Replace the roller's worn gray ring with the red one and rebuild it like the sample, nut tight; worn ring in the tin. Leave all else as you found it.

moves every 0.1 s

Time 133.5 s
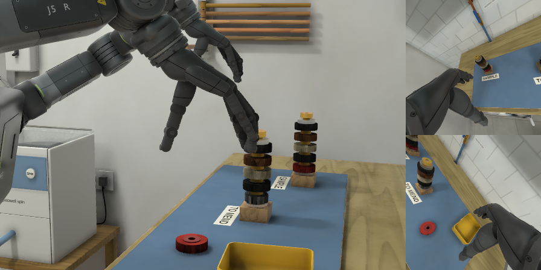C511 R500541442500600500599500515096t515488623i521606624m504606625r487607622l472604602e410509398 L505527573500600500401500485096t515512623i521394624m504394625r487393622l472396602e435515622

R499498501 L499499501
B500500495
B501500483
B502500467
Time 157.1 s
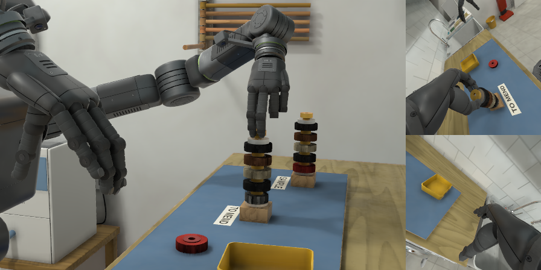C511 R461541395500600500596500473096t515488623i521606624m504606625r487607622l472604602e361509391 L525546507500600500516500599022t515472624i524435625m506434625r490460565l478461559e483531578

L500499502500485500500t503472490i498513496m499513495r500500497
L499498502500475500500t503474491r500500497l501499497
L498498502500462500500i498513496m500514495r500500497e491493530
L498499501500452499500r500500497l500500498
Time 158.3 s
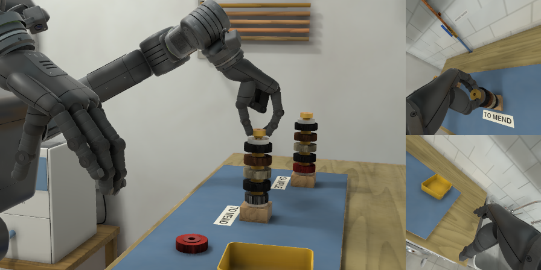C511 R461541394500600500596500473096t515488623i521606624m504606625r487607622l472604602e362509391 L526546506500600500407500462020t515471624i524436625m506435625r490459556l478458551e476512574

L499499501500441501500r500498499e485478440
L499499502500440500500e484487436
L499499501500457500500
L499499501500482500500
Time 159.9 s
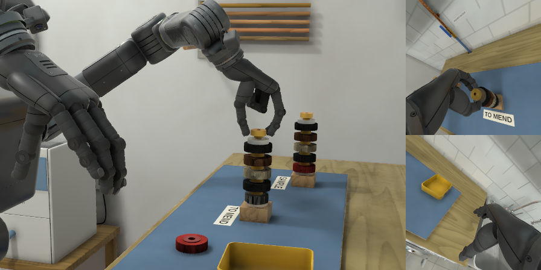C511 R461541395500600500596500473096t515488623i521606624m504606625r487607622l472604602e362509391 L525546507499600501401500485034t515478624i524430625m506428625r490459559l478459553e471504574

L499499501499559500500
L499499501499557500500l500500502
L500499502499555500500r500500502l500500502e507528529
L501499502499552500500r500500502
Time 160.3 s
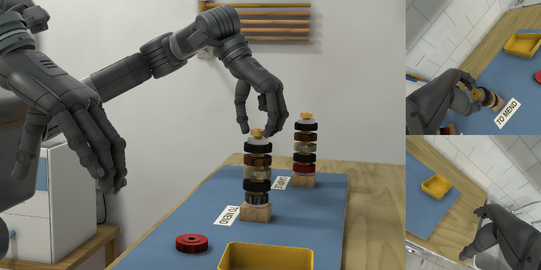C511 R461541395500600500596500473096t515488623i521606624m504606625r487607622l472604602e362509391 L525546507500600501423499564034t515478624i524429625m506429625r490459563l478460557e474515591

L500498501499552500500r500500502l501501503e517539501
L500499502500553500500r500500502e520544487
L501501503500553500500
L500500501500555500500
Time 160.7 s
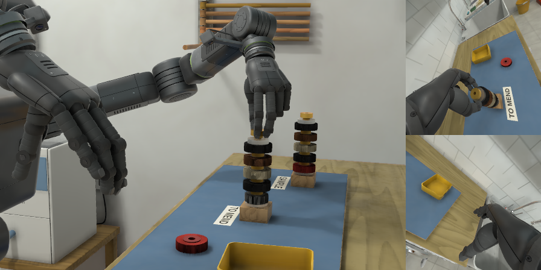C511 R462541395500600500596500473096t515488623i521606624m504606625r487607622l472604602e361509391 L526546507500600500492500600034t515478624i524429625m506429625r490459566l479461560e481529587

L499499500499544500500
L498499500499522500500
L499499502500505499500
hold
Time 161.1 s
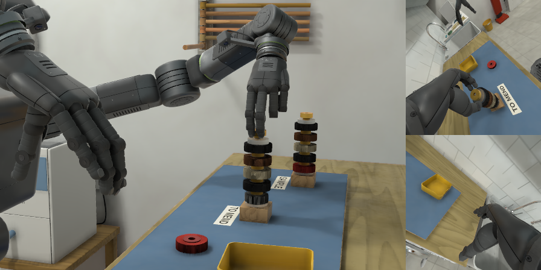C511 R461541395500600500596500473096t515488623i521606624m504606625r487607622l472604602e361509391 L525546507500600500522500598034t515478624i524429625m506429625r490459566l479461560e483531577

hold
hold
hold
L500500501
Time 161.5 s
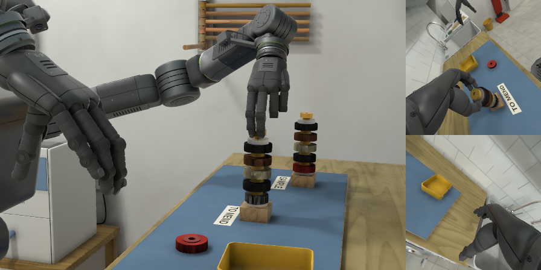C511 R461541395500600500596500473096t515488623i521606624m504606625r487607622l472604602e361509391 L526546507500600500522500598034t515478624i524429625m506429625r490459566l479461560e483531577

hold
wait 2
L499499501500499500500t500495500i500505500m500505500
L499499501500498500500
L499499501500498500500t500495500i500505500m500505500
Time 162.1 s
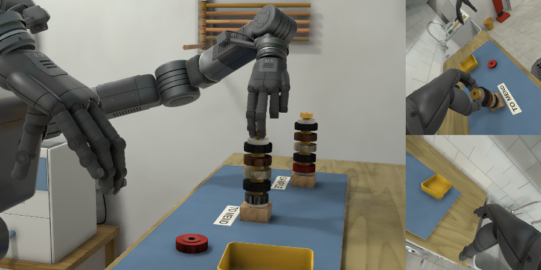C511 R461541395500600500596500473096t515488623i521606624m504606625r487607622l472604602e361509391 L526546507500600500520500598027t515475624i524433625m506432626r490459566l479461560e483531577

L499499502500498500500t500496500i499505500m500505500
L499499502500497500500t500501500i499500500m500502500
L499499501500494500500t501490498i499504499m500504498r500500499l500499499
L499499501500487500500t502479493i499509497m500509496r500500497l500500497
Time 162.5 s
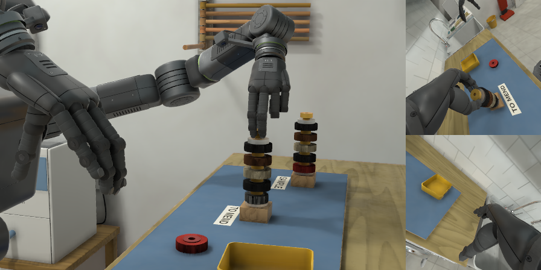C511 R461541395500600500596500473096t515488623i521606624m504606625r487607622l472604602e361509391 L526546507500600500515500599024t515474624i524435625m506435626r490459566l479461560e483531578

L499499502500478500500t503471490i498513496m499512495l501500497
L499498502500464500500t503474490m499512494r500500497l501500497e492494529
L498498502500453500500t504474490i498515495m499514494r500500497l501499497
L498498501500449500500
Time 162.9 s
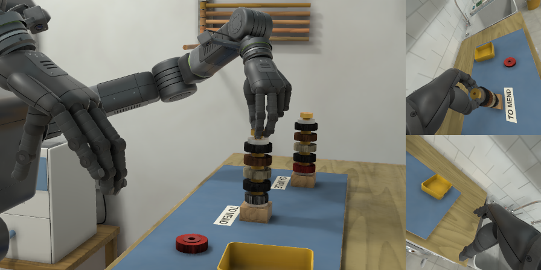C511 R461541395500600500596500473096t515488623i521606624m504606625r487607622l472604602e361509391 L526546507500600501465499594020t514471624i524435625m506436625r490459562l479461556e480529589

L498498500499448499500t504474491m500513495r500500497l500500498
L499498500499447499500l500500498e492475497
L499499500500446500500r500499497l500500498
L499499500500444501500e496473470
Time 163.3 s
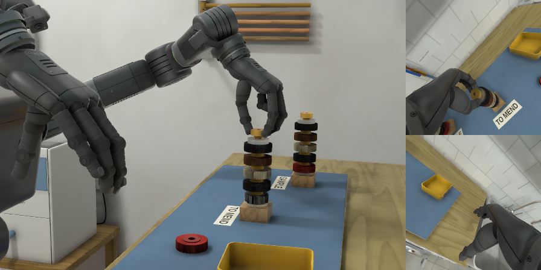C511 R461540395500600500596500473096t515488623i521606624m504606625r487607622l472604602e361508391 L525546507500600501408500540020t515471624i524435625m506436625r490459559l479460553e477519589

L500499500499442500500
L500499500500441500500r499499498l500499499
L500499500500442500500e494480445
L499499501500442501500e487476439
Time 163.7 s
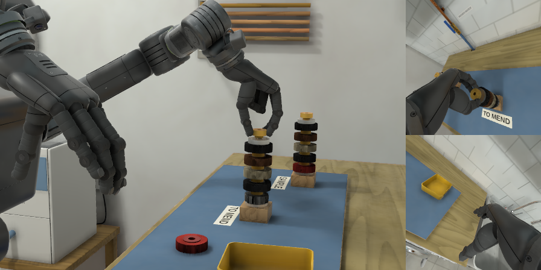C511 R461541395500600500596500473096t515488623i521606624m504606625r487607622l472604602e362509391 L526546506500600500411500455020t514471624i524435625m506436625r490458556l478459552e475510569

L499499501500441501500r500499499l500499499e485486436
L499499501500452500500e490498445
L499498500501476500500
L499498502500493500500
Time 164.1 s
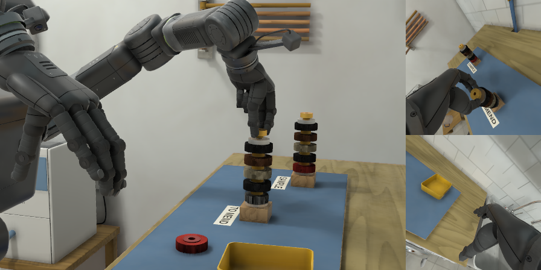C511 R461541394500600500596500473096t515488623i521606624m504606625r487607622l472604602e362508391 L526546506500600500456500410020t514471624i524435625m506436625r490457556l478458551e470506549

hold
hold
hold
hold
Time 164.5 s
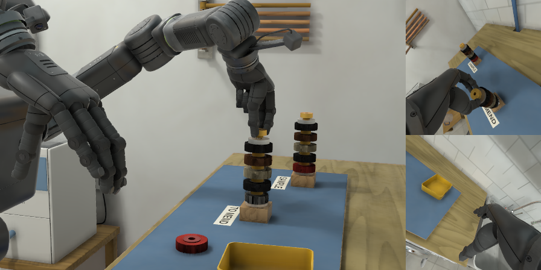C511 R461541395500600500596500473096t515488623i521606624m504606625r487607622l472604602e361509391 L526546507500600500457500410020t514471624i524435625m506436625r490457556l478458551e470506549

hold
hold
L499498501500504500500t504478493i498512497m499510496
L498498501500509500500t501492498i499504499m500504499
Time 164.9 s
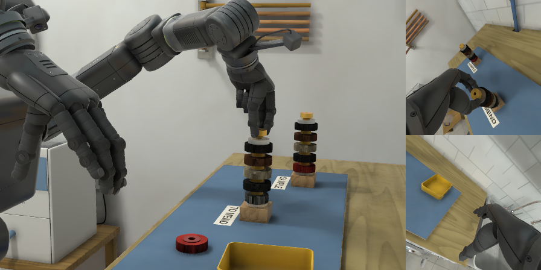C511 R461541395500600500596500473096t515488623i521606624m504606625r487607622l472604602e361509391 L525546506500600500455500411020t515471624i524435625m506436625r490457556l478458551e470506550

L498498502500515500500t499500500i500500499m500499500
L499498502500523500500t499501500i500499500
L500498502500538500500t499501500i500499500m500498500e499491538
L499499502500552500500t500502500i500498500m500497500
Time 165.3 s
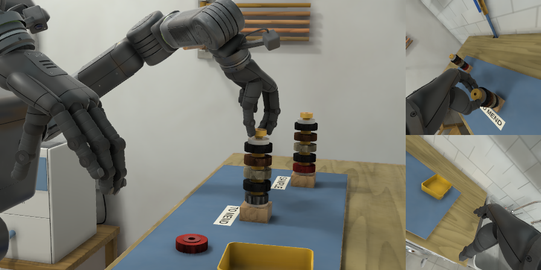C511 R461541394500600500596500473096t515488623i521606624m504606625r487607622l472604602e361508391 L526546506500600501425500434025t515474624i524433625m506434625r490457556l478458551e471503561

L498499502499558500500t500505500i500495500m500494500r500500501l500500501
L499500502499559500500t500505500r500502504l500501504e503512555
L499500501500558500500t500503500i500498500r500503505l501503504
L499499501500557500500i499500500r500502506l500501504
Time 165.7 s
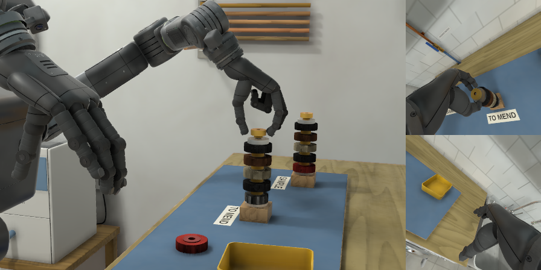C511 R461541395500600500596500473096t515488623i521606624m504606625r487607622l472604602e362509391 L525546507500600501401500516034t515478624i524428625m506429625r490459559l478460554e472508584

L500499501499555501500l500500502e507529531
L500499502499552501500l501500502
L500499501499552500500r500500502l501500502e516537503
L500500501499553500500r500500502e521546488
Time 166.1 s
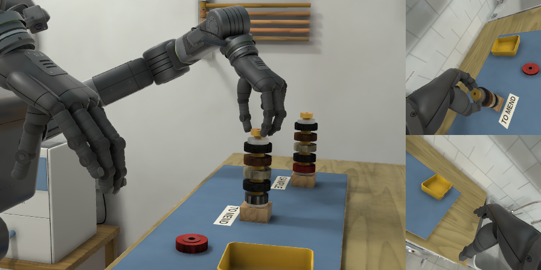C511 R461541395500600500596500473096t515488623i521606624m504606625r487607622l472604602e361509391 L525545507500600501443500582035t515478624i523429625m506428625r490460563l479460557e477521592

L501501503500554500500r500500502l500500502
L501501502500555500500r500500502
L499497500500546500500
L497499500500524500500l500500501
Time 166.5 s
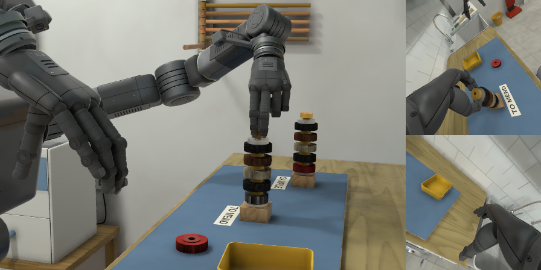C511 R462541395500600500596500473096t515488623i521606624m504606625r487607622l472604602e362509391 L526546507500600500516500599035t515478624i523429625m506428625r490460566l478461559e483531578

hold
hold
hold
hold
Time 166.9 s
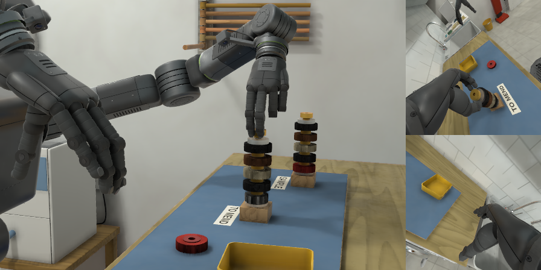C511 R461541395500600500596500473096t515488623i521606624m504606625r487607622l472604602e361509391 L525546507500600500522500598035t515478624i523429625m506428625r490460566l478461559e483531577

hold
L500499501
hold
hold
Lt500497500i500502500m500502500
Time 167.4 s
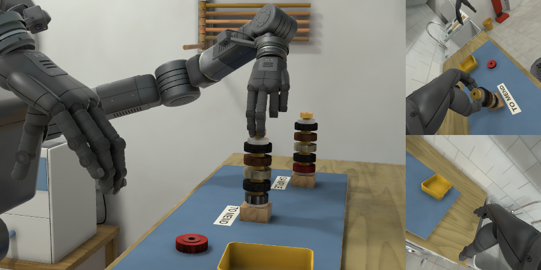C511 R461541395500600500596500473096t515488623i521606624m504606625r487607622l472604602e361509391 L525546507500600500522500598034t515478624i523429625m506428625r490460566l478460559e483531576

L499500502500498500500t500495500i500505500m500505500
Lt500495500i500505500m500505500
L500499502500498500500t500495500i500505500m500505500
L500499501500496500500t500496500i500505500m500505500
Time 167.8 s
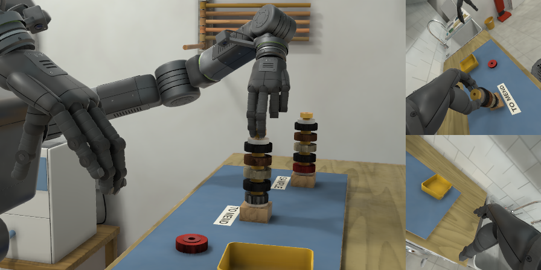C511 R461541395500600500596500473096t515488623i521606624m504606625r487607622l472604602e361509391 L526546507500600500518500598024t515473625i524434626m506434626r490460566l478460559e483531577

L499499501499494499500t500499500i500501500m500501500
L499499501499487499500t501489497i499505499m500505498r500500499l501500499
L499499502500478500500t503478493i499509497m500509496r500500497l501500497e495497521
L499499502500465500500t504472489i498513495m499513494
